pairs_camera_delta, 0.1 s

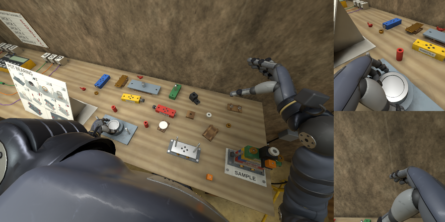R 235 -103 381, -53 -27 80, 50 -87 4, 96, tips 15 -12 123, 21 106 124, 4 106 125, -13 107 122, -28 104 102. L -305 82 690, 41 11 91, 69 61 -39, 56, tips 15 2 125, 14 -95 126, 6 -43 67, -10 -41 58, -22 -40 53. Base. Camera 678, 0 -54 -84

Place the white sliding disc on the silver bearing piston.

R: position x=+0 y=+0 z=+0 | L: position x=+0 y=+0 z=+0 grip=+1 thumb thumb_x=+0 thumb_y=+1 thumb_z=+0 index index_x=+1 index_y=+0 index_z=+0 middle middle_x=+0 middle_y=+0 middle_z=+5 ring ring_x=+0 ring_y=+0 ring_z=+4 little little_x=+0 little_y=+0 little_z=+3
